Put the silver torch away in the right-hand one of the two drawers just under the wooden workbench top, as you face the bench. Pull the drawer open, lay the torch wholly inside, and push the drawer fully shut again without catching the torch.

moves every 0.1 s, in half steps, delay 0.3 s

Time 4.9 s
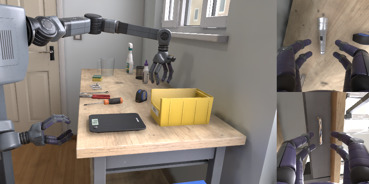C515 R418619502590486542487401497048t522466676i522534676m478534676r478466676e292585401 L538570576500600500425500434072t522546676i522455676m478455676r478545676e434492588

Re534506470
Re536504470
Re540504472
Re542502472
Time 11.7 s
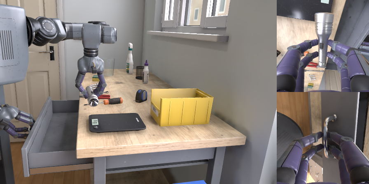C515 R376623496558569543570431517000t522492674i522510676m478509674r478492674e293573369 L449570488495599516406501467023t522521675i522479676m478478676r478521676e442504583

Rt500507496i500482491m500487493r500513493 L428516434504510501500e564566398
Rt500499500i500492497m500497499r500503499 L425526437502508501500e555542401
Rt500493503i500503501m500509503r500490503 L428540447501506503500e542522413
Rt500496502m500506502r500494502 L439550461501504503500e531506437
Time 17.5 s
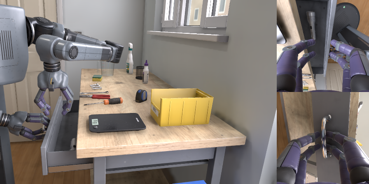C515 R396621500581537545538408507013t522484676i522516676m478510674r478484676e291577377 L419581464495598520403500477046t522533676i522467676m478468676r478532676e467528546

R557498512506502470500m500513505
R557498512506502470500 L503500499
R559498513505502468500m500509503
R569496514504502472500m500507502
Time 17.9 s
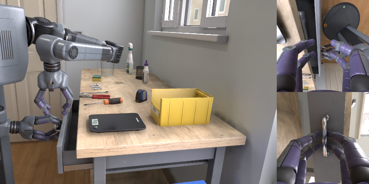C515 R410620503589512544512401502013t522484676i522516676m478518676r478484676e293583389 L419581464495598520403500477046t522533676i522467676m478468676r478532676e467528546

R579496517504502476500
R577496517503502484500m500503500
R566498513m500494498
R552500510m500491498
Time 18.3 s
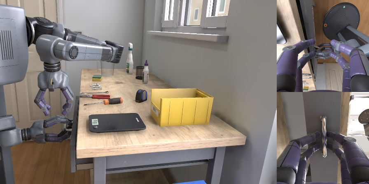C515 R420620506590493543493400498013t522484676i522516676m478522678r478484676e305588392 L419581464495598520403500477046t522533676i522467676m478468676r478532676e467528546

R540500508m500492498e528504512
R534500506e524502509
R528502506e518502509
R518502504
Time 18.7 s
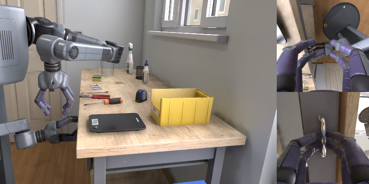C515 R434619509590486542486401496013t522484676i522516676m478521677r478485675e317591398 L419581464495598520403500477046t522533676i522467676m478468676r478532676e467528546

R512496502
Rr500496503
Rr500495503
hold
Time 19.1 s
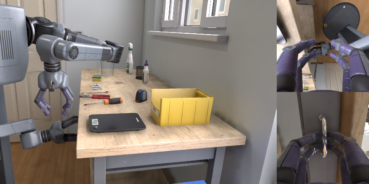C515 R439620510590486542487401496013t522484676i522516676m478516676r478487674e320592400 L419581464495598520403500477046t522533676i522467676m478468676r478532676e467527546

Rr500494504
R506494500t500494500i500506500m500506500r500486504
R496496499t500485501i500514500m500514500r500475504
R483498494t500486500i500514500m500514500r500472503
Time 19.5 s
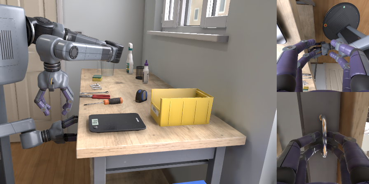C515 R439620510590487542487401496013t522484676i522516676m478516676r478487674e320592400 L419581464495598520403500477046t522533676i522467676m478468676r478532676e467527546

R464502487r500473502
R447500481r500490500
R430500469t500499500r500505499
R422498462r500510499e459480449
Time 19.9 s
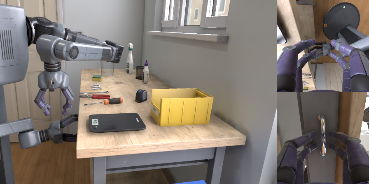C515 R437619509590486542487401497040t522470676i522529676m478529676r478464677e319592399 L419581464495598520403500477046t522533676i522467676m478468676r478532676e467527546

R427498461r500509499e463478449
R437498467e468480459
R454498475e477484470
R472498484e487490483
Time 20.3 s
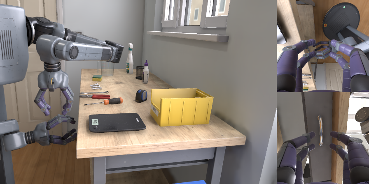C515 R420619501590487542487401497043t522469676i522531676m478531676r478466676e308587387 L419581464495598520403500477046t522533676i522467676m478468676r478532676e467527546

R487500493
hold
hold
hold
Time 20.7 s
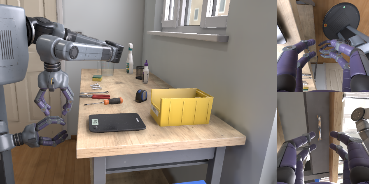C515 R413618497590486542487401497043t522469676i522531676m478531676r478468676e304585383 L419581464495598520403500477046t522533676i522467676m478468676r478532676e467527546

hold
hold
hold
hold
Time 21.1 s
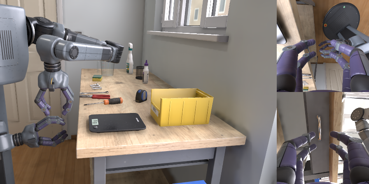C515 R413619497590486542486401496043t522469676i522531676m478531676r478468676e304585383 L419581464495598520403500477046t522533676i522467676m478468676r478532676e467527546

hold
hold
hold
hold
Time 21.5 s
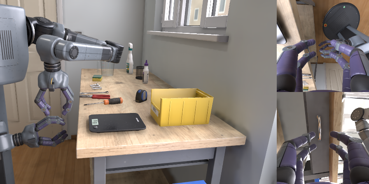C515 R413619497590486542486401496043t522469676i522531676m478531676r478468676e304585383 L419581464495598520403500477046t522533676i522467676m478468676r478532676e467527546

hold
hold
hold
hold
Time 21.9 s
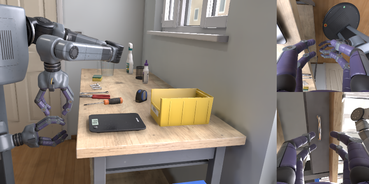C515 R413619497590486542486401496043t522469676i522531676m478531676r478468676e304585383 L419581464495598520403500477046t522533676i522467676m478468676r478532676e467527546

done
